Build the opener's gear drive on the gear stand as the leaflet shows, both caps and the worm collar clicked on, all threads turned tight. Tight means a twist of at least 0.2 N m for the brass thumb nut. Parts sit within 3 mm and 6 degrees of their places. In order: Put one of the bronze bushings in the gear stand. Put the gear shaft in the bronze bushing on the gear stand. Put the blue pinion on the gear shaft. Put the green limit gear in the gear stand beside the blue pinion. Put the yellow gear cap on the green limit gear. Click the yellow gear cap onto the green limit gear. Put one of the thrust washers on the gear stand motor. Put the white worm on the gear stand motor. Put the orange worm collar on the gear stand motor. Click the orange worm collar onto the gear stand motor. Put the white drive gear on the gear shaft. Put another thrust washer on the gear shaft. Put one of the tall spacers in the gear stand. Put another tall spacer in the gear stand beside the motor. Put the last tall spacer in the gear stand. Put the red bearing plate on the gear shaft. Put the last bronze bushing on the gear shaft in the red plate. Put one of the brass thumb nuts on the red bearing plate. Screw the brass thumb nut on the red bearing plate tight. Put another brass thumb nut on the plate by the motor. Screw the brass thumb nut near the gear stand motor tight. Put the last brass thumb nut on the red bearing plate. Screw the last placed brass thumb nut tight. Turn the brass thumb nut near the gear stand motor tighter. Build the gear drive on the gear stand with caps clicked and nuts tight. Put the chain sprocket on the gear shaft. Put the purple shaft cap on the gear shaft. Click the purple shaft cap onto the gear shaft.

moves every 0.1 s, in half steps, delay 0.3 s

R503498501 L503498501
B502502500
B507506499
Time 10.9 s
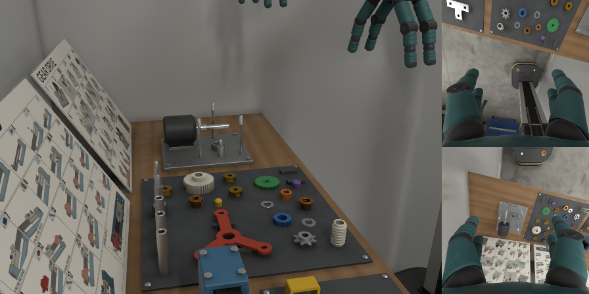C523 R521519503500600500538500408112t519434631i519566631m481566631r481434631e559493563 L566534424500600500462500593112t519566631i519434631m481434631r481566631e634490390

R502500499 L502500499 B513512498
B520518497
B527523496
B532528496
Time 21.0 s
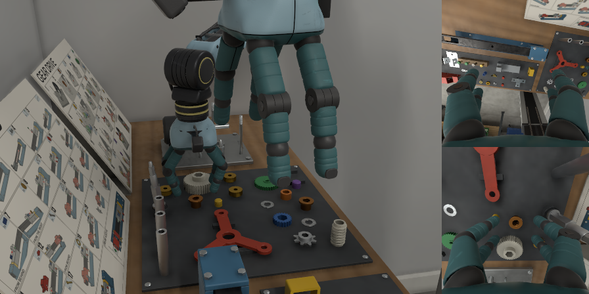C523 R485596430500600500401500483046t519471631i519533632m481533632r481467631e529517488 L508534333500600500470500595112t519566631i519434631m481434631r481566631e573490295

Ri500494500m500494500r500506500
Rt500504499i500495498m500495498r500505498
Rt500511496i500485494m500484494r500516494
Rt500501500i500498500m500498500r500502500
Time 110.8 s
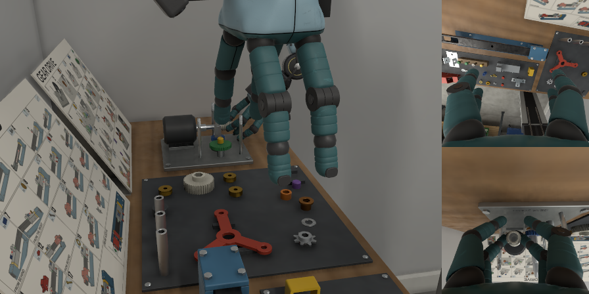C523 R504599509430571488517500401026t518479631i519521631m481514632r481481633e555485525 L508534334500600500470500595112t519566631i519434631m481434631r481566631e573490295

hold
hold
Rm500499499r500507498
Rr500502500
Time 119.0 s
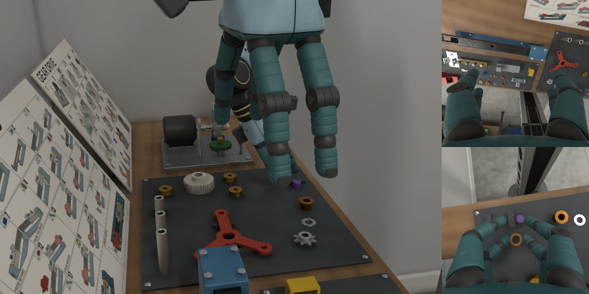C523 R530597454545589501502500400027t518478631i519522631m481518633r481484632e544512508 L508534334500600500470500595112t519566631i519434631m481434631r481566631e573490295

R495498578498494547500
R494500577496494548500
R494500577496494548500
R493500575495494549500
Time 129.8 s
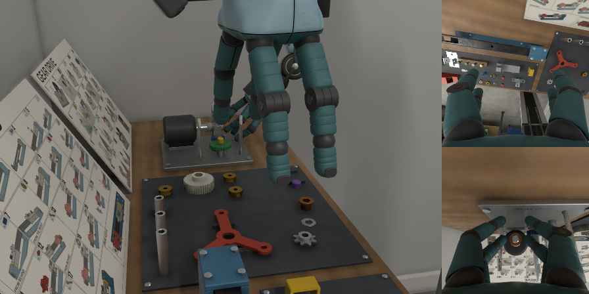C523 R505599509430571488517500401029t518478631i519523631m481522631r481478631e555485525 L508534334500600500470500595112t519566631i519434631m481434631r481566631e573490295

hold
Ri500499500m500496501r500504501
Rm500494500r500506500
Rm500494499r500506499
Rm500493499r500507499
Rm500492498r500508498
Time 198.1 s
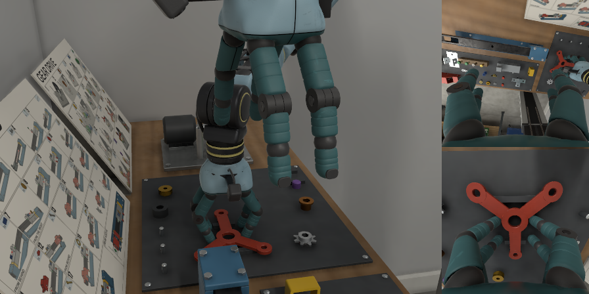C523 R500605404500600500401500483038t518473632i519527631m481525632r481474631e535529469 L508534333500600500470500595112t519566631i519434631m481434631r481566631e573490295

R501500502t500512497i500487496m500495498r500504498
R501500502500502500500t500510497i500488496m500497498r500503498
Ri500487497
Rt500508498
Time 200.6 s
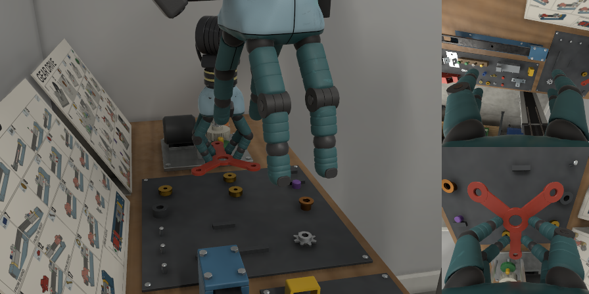C523 R498582443500600499401499484037t519474631i519527631m481517630r481483630e540510508 L508534334500600500470500595112t519566631i519434631m481434631r481566631e573490295

R494464637
R494468637
R494472637
R494476637
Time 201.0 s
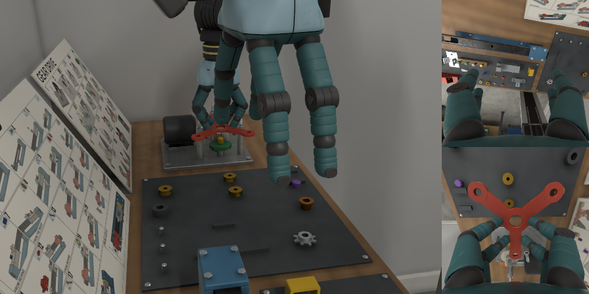C523 R496575466500600500401500483037t519474631i519527631m481517630r481483630e547492520 L508534334500600500470500595112t519566631i519434631m481434631r481566631e573490295

R494486627
R494498608
R498512579
R500522543
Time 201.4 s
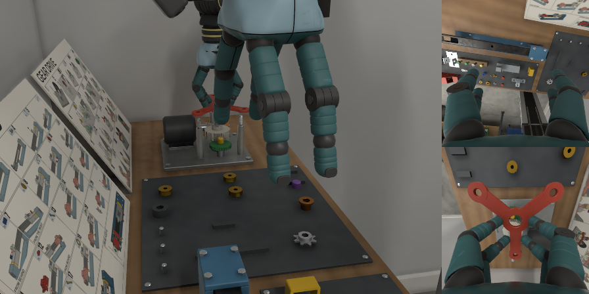C523 R495571489500600500401500483037t519474631i519527631m481517630r481483630e551475524 L508534334500600500470500595112t519566631i519434631m481434631r481566631e573490295

R502522518
R503516505
hold
hold
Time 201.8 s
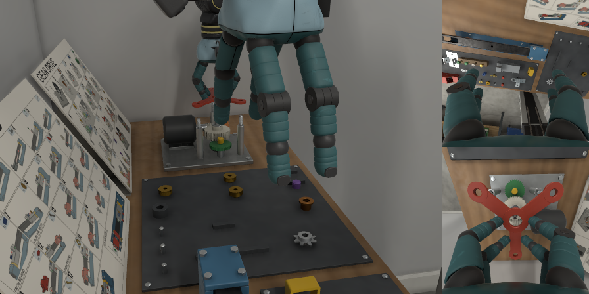C523 R495574501500600500401500483037t519474631i519527631m481517630r481483630e552473525 L508534334500600500470500595112t519566631i519434631m481434631r481566631e573490295

hold
R503496498i501483495m501498500r501502500
hold
hold
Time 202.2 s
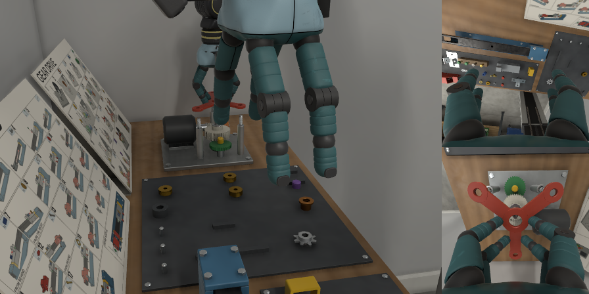C523 R495575502500600500401500483037t519474631i519527631m481517630r481483630e552474525 L508534334500600500470500595112t519566631i519434631m481434631r481566631e573490295

R502496496
R504496495
hold
hold
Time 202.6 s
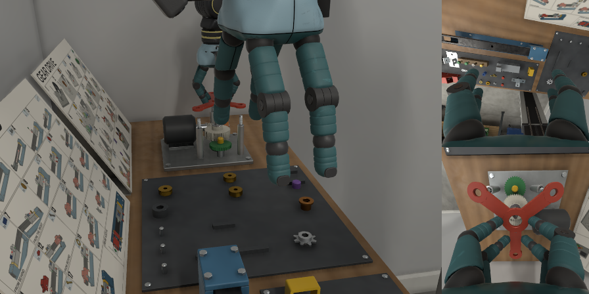C523 R495575502500600500401500483037t519474631i519527631m481517630r481483630e552474525 L508534334500600500470500595112t519566631i519434631m481434631r481566631e573490295

R503496498
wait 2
R504510499501498502500
R504522499
R504528499503498501500
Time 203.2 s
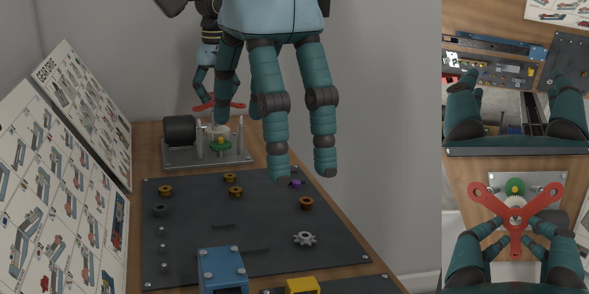C523 R495575501500600500401500483037t519474631i519527631m481517630r481483630e552474525 L508534334500600500470500595112t519566631i519434631m481434631r481566631e573490295

R503526498
R502526499
R503528498
R504528499
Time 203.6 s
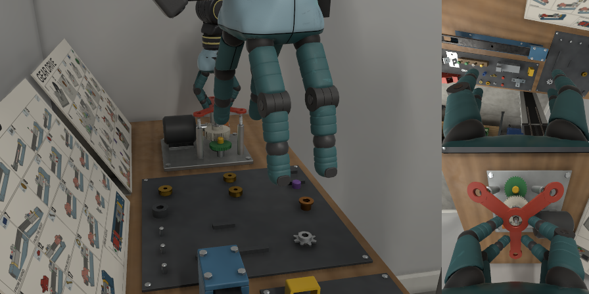C523 R495580501500600501402500482037t519474631i519527631m481517630r481483630e551478524 L508534334500600500470500595112t519566631i519434631m481434631r481566631e573490295

R503526498
R503516498
hold
hold
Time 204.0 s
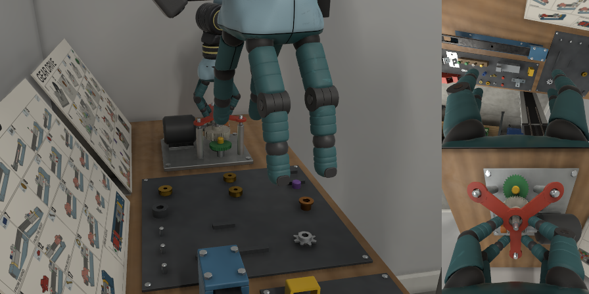C523 R495585501500600502402500482037t519474631i519527631m481517630r481483630e550482524 L508534334500600500470500595112t519566631i519434631m481434631r481566631e573490295

hold
Rt500508498i501487496m501498499r501501499
R502498499t500503499i500496499m500499500r500501500
Rt500499500i500501500m500501500r500499500
Rt500497500i500503500m500503500r500497500
Rt500495500i500505500m500506500r500495500
Rt500493500i500506500m500512501r500487501
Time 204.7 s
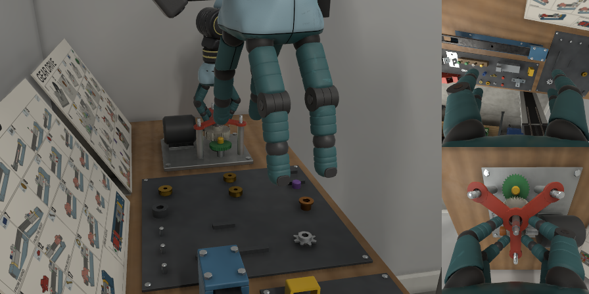C523 R495586501500600502402500482039t519473631i519528631m481518630r481483630e550483524 L508534334500600500470500595112t519566631i519434631m481434631r481566631e573490295

Rt500496500i500503500
Rt500499500i500499500m500508500
R504498499t500502500i500498500
Rm500502500r500498500
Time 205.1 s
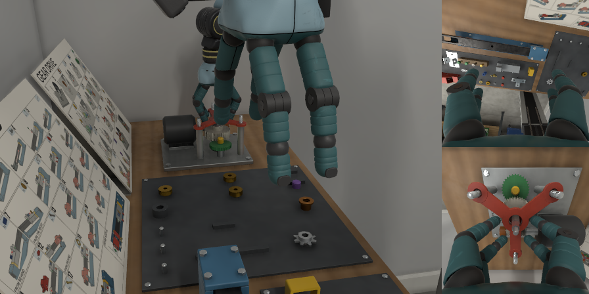C523 R495586501500600502402500482050t519467631i519533631m481527631r481474631e550483524 L508534334500600500470500595112t519566631i519434631m481434631r481566631e573490295

hold
hold
hold
hold
hold
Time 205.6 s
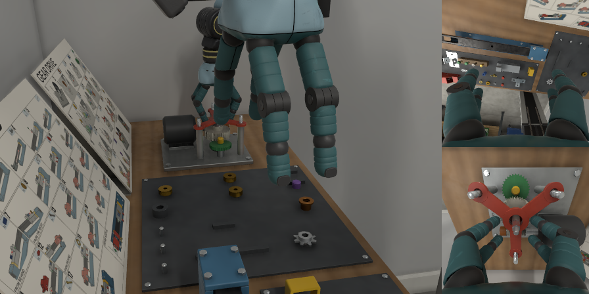C523 R495586501500600502402500482047t519469631i519531631m481531631r481469631e550483524 L508534334500600500470500595112t519566631i519434631m481434631r481566631e573490295

R503498501
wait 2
R502478499500498500500
R502456496500494500500
R510436483500486500500
R523430465500478500500
R541444436500470500500
R556464411500466500500
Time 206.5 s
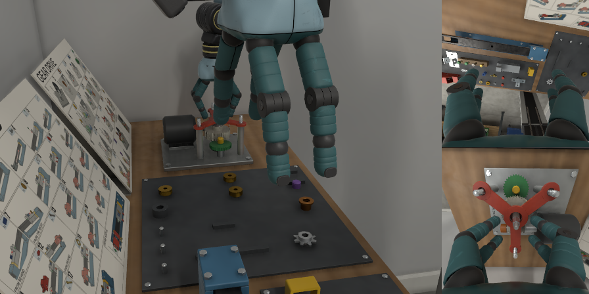C523 R495581501500600502402500479046t519469631i519531631m481531631r481469631e551478524 L508534334500600500470500595112t519566631i519434631m481434631r481566631e573490295

R566486395499462498500
R569500388499460498500
R570510385497458499500
R570516385497456499500
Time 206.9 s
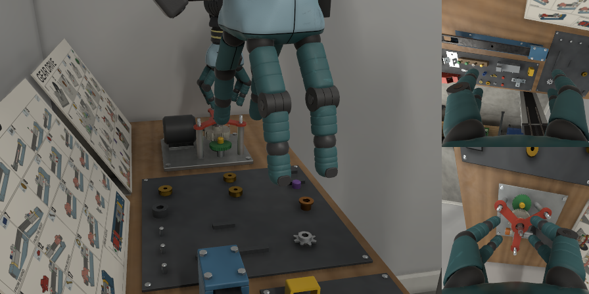C523 R503573488499600502408500461046t519469631i519531631m481531631r481469631e552472525 L508534334500600500470500595112t519566631i519434631m481434631r481566631e573490295

R569522388497454499500
R569528388499454498500
R567534389500456500500e486610468
R566538390500456500500
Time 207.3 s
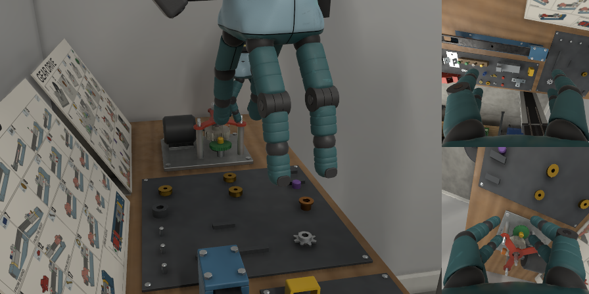C523 R514576469499600501421500439046t519469631i519531631m481531631r481469631e550482524 L508534334500600500470500595112t519566631i519434631m481434631r481566631e573490295

R564542391498456501500
R564546391497458499500
R564548394500460500500
R563548400500464500500
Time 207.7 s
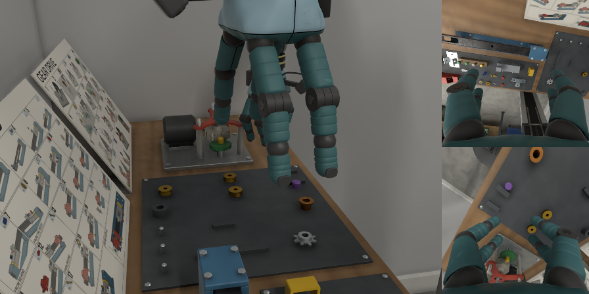C523 R524583450500600501439500421046t519469631i519531631m481531631r481469631e548501518 L508534334500600500470500595112t519566631i519434631m481434631r481566631e573490295

R554544413500470500500
R544538426498476501500
R533532449497482499500
R522528468
